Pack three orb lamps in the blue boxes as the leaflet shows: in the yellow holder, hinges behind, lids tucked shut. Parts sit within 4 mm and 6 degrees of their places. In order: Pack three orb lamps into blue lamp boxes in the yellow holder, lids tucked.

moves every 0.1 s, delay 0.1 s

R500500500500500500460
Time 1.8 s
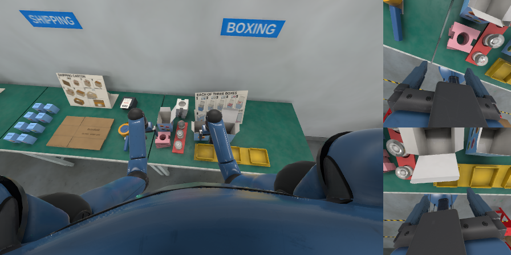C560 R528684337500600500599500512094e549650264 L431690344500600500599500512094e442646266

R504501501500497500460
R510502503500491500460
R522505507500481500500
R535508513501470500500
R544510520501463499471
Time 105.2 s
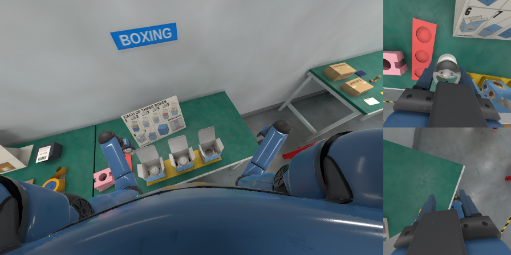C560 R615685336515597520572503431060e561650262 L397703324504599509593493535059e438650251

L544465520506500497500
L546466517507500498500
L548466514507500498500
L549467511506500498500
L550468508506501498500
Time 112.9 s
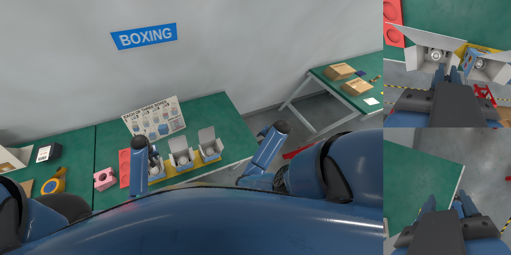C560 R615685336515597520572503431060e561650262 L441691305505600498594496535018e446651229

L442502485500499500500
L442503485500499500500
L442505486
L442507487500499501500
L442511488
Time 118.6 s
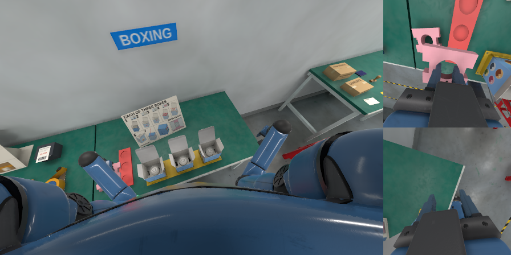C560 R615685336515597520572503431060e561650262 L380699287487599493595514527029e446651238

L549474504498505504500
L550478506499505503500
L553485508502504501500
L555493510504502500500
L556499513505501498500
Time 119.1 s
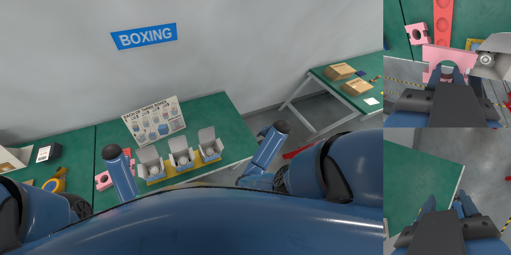C560 R615685336515597520572503431060e561650262 L407686290479598492596522518029e452650225

L556502515505499496500
L556504516505498495500
L556504517505498494500
L556504518504497494500
L557505517503496494500
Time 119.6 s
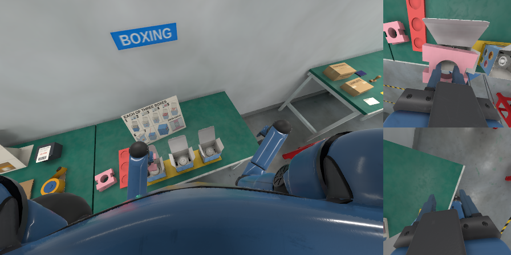C560 R615685336515597520572503431060e561650262 L438686298484599501596515521029e445649220

L557505517502496494500
L556506517501497494500
L556509516499497494500
L554514516498496494500
L547522515498497494500
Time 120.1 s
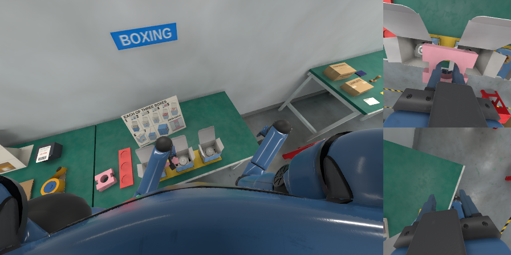C560 R615685336515597520572503431060e561650262 L468690307493600503596506528029e444651233

L537529512498497495500
L523527508499498496500
L511519505
L504510502
hold
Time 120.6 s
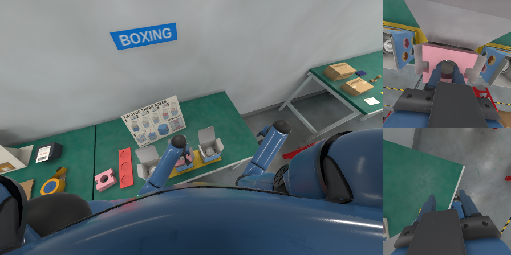C560 R615685336515597520572503431060e561650262 L485702312499600499595501532029e448651242

L500500500
hold
hold
L500505499
L500510498500500499500
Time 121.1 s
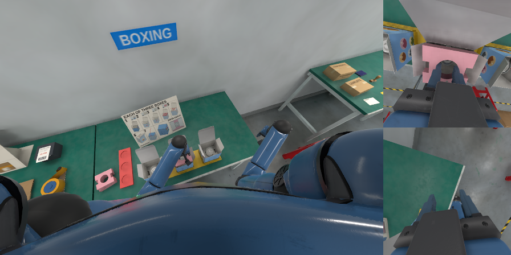C560 R615685336515597520572503431060e561650262 L485703312500600500595500532029e448651242

L500514498
L500516499
L500518500
L501518500
L501516500
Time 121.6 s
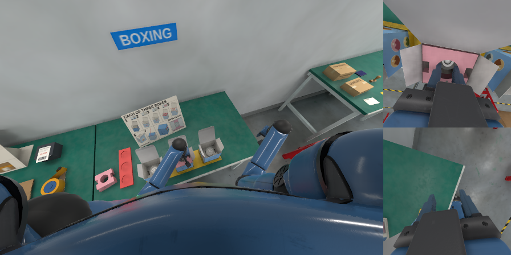C560 R615685336515597520572503431060e561650262 L485712312500600500595500532029e447651242

L500512500
L499506500
hold
L500500499
L500500500500500500493
L500500500
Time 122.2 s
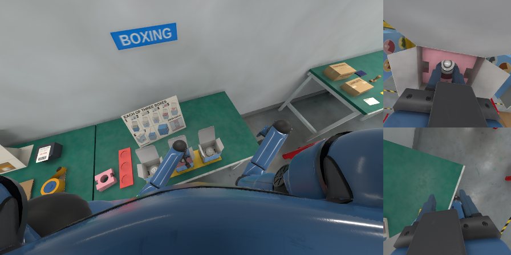C560 R615685336515597520572503431060e561650262 L485717312501600500595500532029e447651242

L500501500
L500501500500500500504
hold
hold
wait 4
L500491500
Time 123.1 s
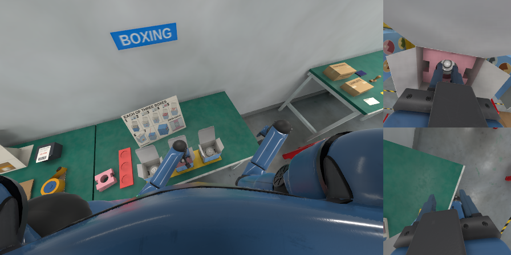C560 R615685336515597520572503431060e561650262 L485717312501600500595500532023e447651242

L499481500500500500495
L496468499
L489457497500499500500
L475457494500498501500
L460463492499498501500
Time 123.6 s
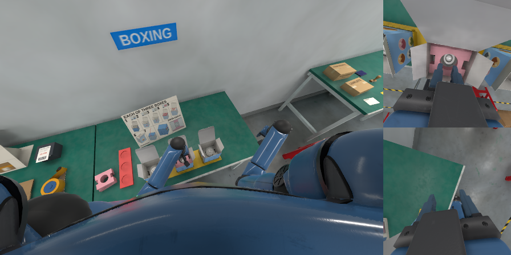C560 R615685336515597520572503431060e561650262 L483703311501600500595499533023e446651240

L450474489
L445484488499498500500
L443491487
L443496488499498501500
L442499488500497501500
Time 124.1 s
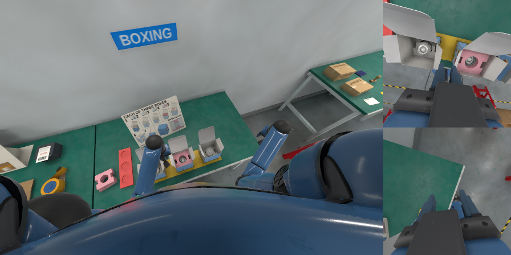C560 R615685336515597520572503431060e561650262 L457690306502600499593499536018e444650229

L442501487500498500500
L441503487500498500500
L441504487500498501500
L442507488500498501500
L442510488500498501500
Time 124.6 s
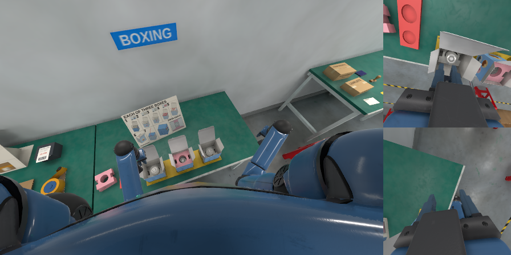C560 R615685336515597520572503431060e561650262 L425691299503600499592498539018e450650226

L443514488500497501500
L444519488
L444522489500498502500
L446524489500498502500
L446525488500498502500
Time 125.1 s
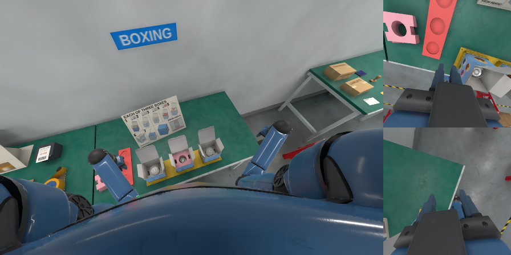C560 R615685336515597520572503431060e561650262 L394700293503600500590497543018e448651236

L446525488500498502500
L446525489499498501500
L447526489499498501500
L449525489500498502500
L453522490500498502500
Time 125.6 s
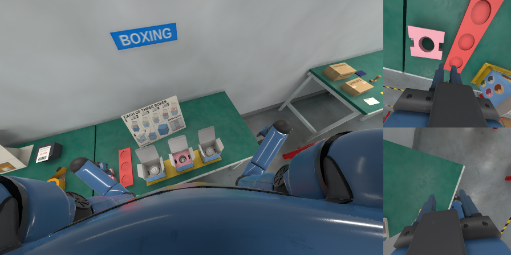C560 R615685336515597520572503431060e561650262 L365714287502600500588498547018e433650246

L465516493
L478510495500499501500
L489505497
hold
hold
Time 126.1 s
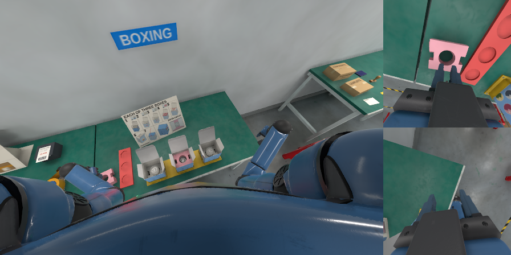C560 R615685336515597520572503431060e561650262 L349722283501600500587499549018e420646250

hold
hold
hold
L499508501
L499517502500500501500
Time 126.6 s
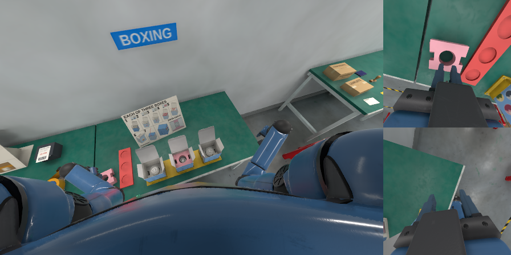C560 R615685336515597520572503431060e561650262 L349722283500600500587500549018e420646250

L499526502
L500530501
L500525500
L500518500500500500513
L499509500
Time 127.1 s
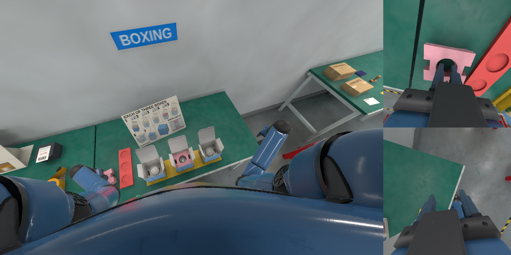C560 R615685336515597520572503431060e561650262 L349736284500600500587500549018e415645253

L500503500
hold
hold
hold
hold
L500491499500500500507
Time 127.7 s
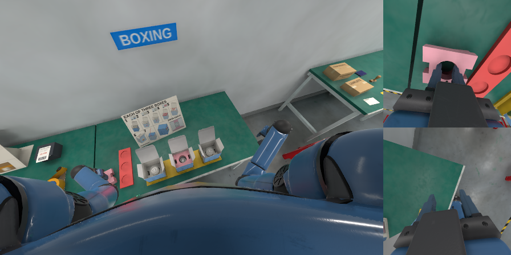C560 R615685336515597520572503431060e561650262 L349738284500600500587500549028e414644253

L502481500
L509470502501500501500
L515463504
L516469504501501501500
L513480504
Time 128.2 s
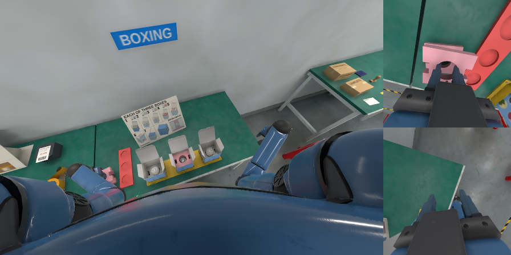C560 R615685336515597520572503431060e561650262 L352725285499600501587501549029e423647250

L508491502501500500500
hold
hold
L499500500
hold
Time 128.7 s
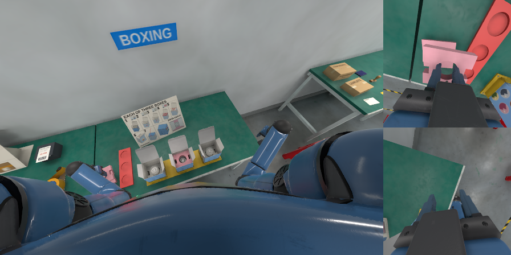C560 R615685336515597520572503431060e561650262 L356720286498600502588501548029e427649248

hold
hold
hold
L505494502
L512487504501501500500
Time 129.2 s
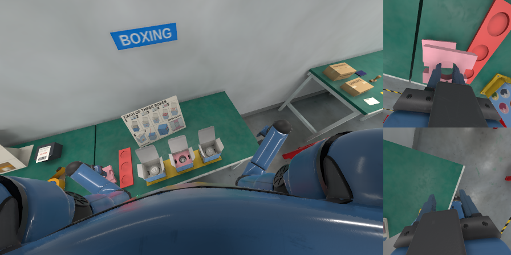C560 R615685336515597520572503431060e561650262 L356720286498600502588501548029e427648248

L522478506502501501500
L531469508503501502500
L537463510503501502500
L539461511504502502500
L540462511504502502500
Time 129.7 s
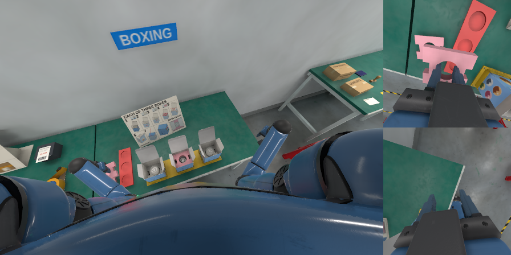C560 R615685336515597520572503431060e561650262 L369706290495600506588501547029e439651243

L540462512503502502500
L540462512503502502500
L541462512504501502500
L542463512504502502500
L543465511503503502500
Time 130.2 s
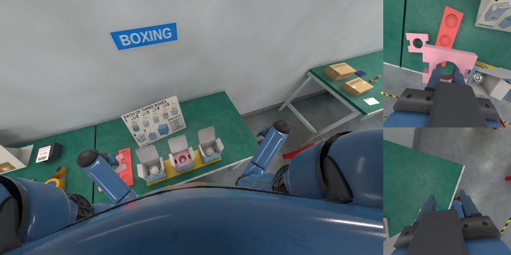C560 R615685336515597520572503431060e561650262 L391685296490599513590503544029e450651234

L547473509502503502500
L551484506500504502500
L551503498497505499500
L548521491494504496500
L541535491493503495500
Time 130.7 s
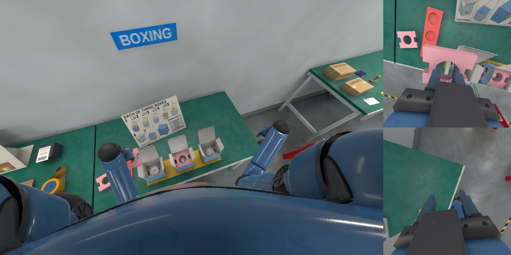C560 R615685336515597520572503431060e561650262 L417674299488598514592506538029e452649223

L535545494492502494500
L528549496493501494500
L521546498495501494500
L513535500496502495500
L507522501
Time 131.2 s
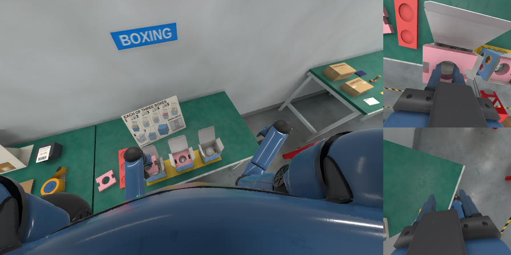C560 R615685336515597520572503431060e561650262 L435697296497600502594502534029e449648216

L503510500
hold
hold
hold
L500500500
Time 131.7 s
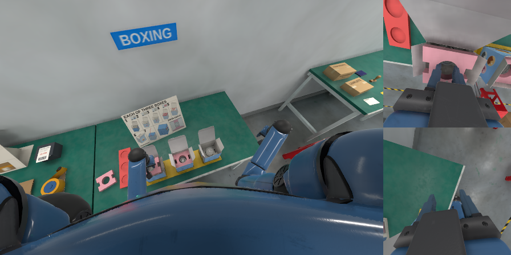C560 R615685336515597520572503431060e561650262 L437703296499600500595501533029e449648217

hold
hold
L500505500
L500510499500500499500
L500514499
L500517500
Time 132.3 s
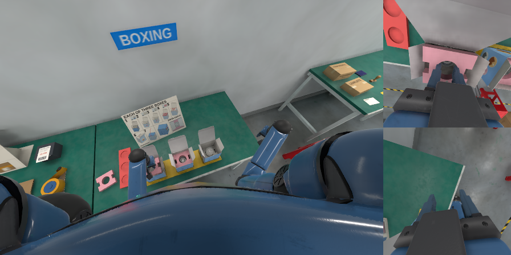C560 R615685336515597520572503431060e561650262 L437706296500600500595500533029e449648217

L500518500
L500517500
L500515500
L500512500500500500493
L500507500
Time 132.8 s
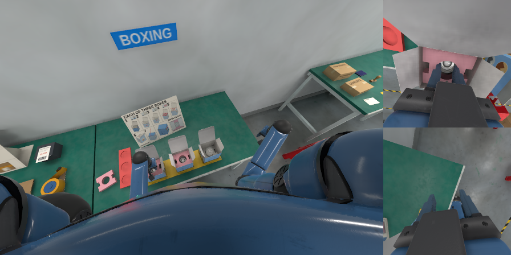C560 R615685336515597520572503431060e561650262 L437715296500600500595500533029e449648217

hold
L500500500
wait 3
L500500500
hold
hold
L500491500
L499480500500500500496
L495466499499500500500
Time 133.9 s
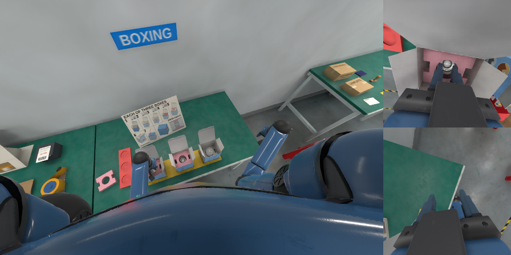C560 R615685336515597520572503431060e561650262 L437715296500600500595500533022e449648217

L487456498
L472457497498498500500
L457465495496496501500
L446480494496495501500
L441495493498495500500
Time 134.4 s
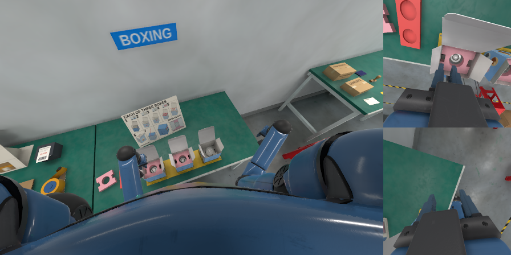C560 R615685336515597520572503431060e561650263 L425695295500600497594501535018e451649222

L441509491499495500500
L443519490499495501500
L445525490500495502500
L446528490501496502500
L446530490501496501500
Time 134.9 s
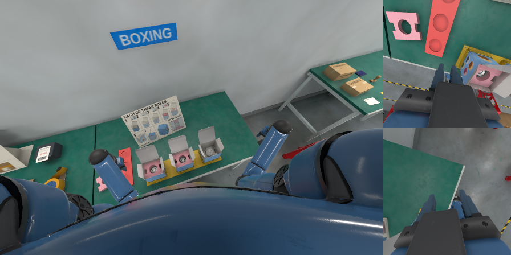C560 R615685336515597520572503431060e561650262 L394700290501600496590501544018e449651235

L447530490501495501500
L447531491501495501500
L447531491501496501500
L449530491501496502500
L454527491501496502500
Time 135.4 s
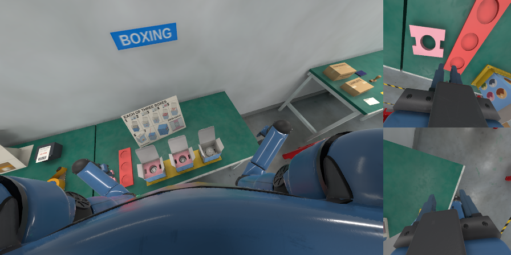C560 R615685336515597520572503431060e561650262 L366717285502600499586499551018e433650246

L465520493501497501500
L477512496500498501500
L489506498500499501500
hold
hold
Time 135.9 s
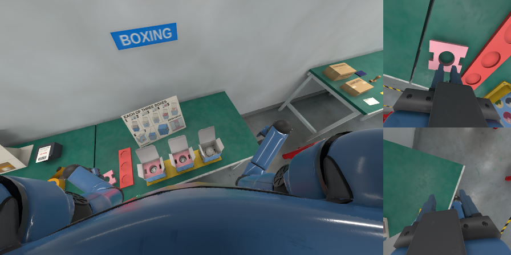C560 R615685336515597520572503431060e561650262 L349727282501600500583500555018e419646250

hold
hold
hold
L499509500
L499518499500499500500
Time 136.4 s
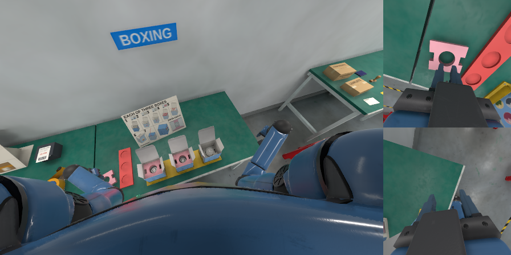C560 R615685336515597520572503431060e561650262 L349727282500600500583500556018e419646250

L500525499
L500529500
L500526500
L499518500500500500513
L500509500
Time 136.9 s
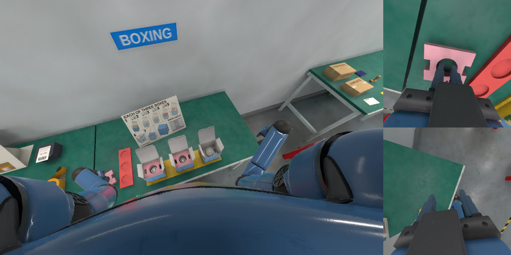C560 R615685336515597520572503431060e561650262 L349741282501600500583500556018e413644253

L500503500
hold
hold
hold
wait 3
L501491500501500500507
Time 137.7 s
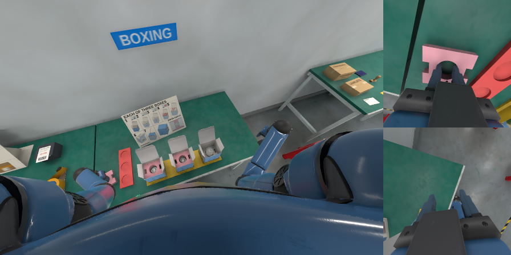C560 R615685336515597520572503431060e561650262 L349743282501600500583500556028e411643254

L503481501
L510470503501500500500
L516463505502501500500
L516469504
L512480503501501500500
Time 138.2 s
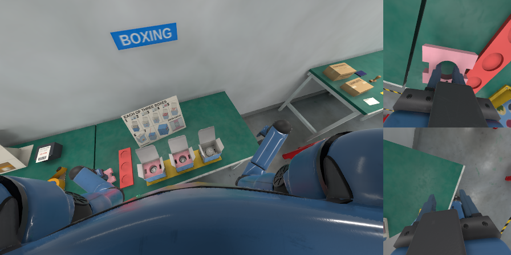C560 R615685336515597520572503431060e561650262 L353731283500600502583499556029e422647250

L507490502
hold
hold
hold
hold
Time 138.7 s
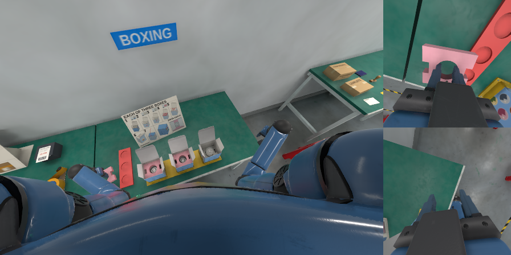C560 R615685336515597520572503431060e561650262 L356725284500600503583498555029e426648248

hold
L505493502501500500500
L511486504502500500500
L522475507503501500500
L531466510504502500500
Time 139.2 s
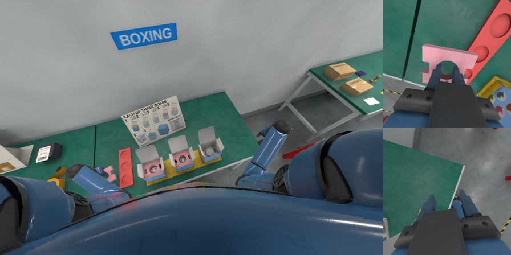C560 R615685336515597520572503431060e561650262 L359722285500600504583497555029e429649247

L537460511504502500500
L539458512504502500500
L540459512505502499500
L540459513505502499500
L540459513505502499500
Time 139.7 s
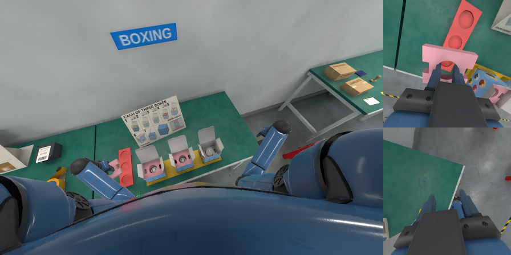C560 R615685336515597520572503431060e560650262 L378701291500599512585494552029e444651239

L540460513505502499500
L542461515505502498500
L544463516505502498500
L547469517504502499500
L550476518503502500500
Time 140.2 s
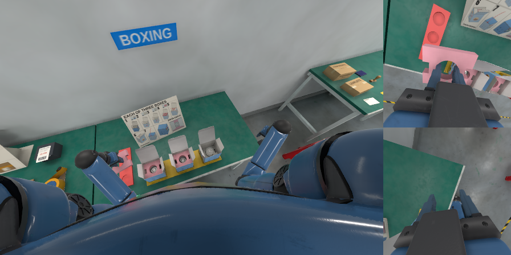C560 R615685336515597520572503431060e561650262 L401679299501598521587488548029e452651232

L553485517502503500500
L555493515501503501500
L557497513
L558500512500502501500
L558503511500502501500
